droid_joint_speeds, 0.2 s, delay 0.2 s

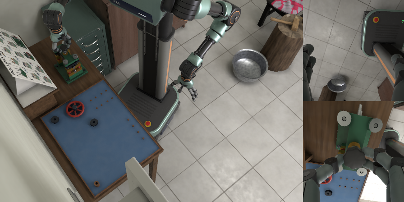R joints -19 37 132 35 -106 -150, 302 -319 1016, 0 -1 -100, -99 10 0, 28, tips 0 -23 145, 12 22 146, -12 22 146. L joints -57 21 118 13 -60 101, 92 310 836, 0 0 -100, 0 -100 0, 126, tips 0 75 145, 12 -74 147, -12 -74 147. Torso joints 893. Base. Camera 964 606 2446, -40 -23 -89, -53 85 2

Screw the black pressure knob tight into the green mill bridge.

[-0.01, 0.04, -0.01, 0.05, 0.03, 2.16, 0.90, 0.000, 0.000, 0.000, 0.000, 0.000, 0.000, 0.000, 0.000, 0.000, 0.00, 0.00, 0.00, 0.00, 0.00, 0.00, 0.00, 0.000, 0.000, 0.000, 0.000, 0.000, 0.000, 0.000, 0.000, 0.000, 0.000, 0.000, 0.000, 0.00]
